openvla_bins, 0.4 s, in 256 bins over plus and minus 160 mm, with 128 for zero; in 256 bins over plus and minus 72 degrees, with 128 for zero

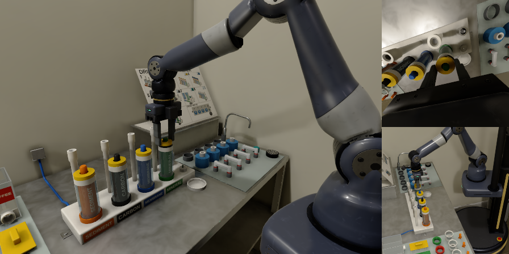R -84 40 676, -1 95 31, 67 -22 71, 45. Base. Camera 418, 1 -95 -31

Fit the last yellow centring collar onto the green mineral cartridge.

128 132 130 128 128 128 81 128 128 128
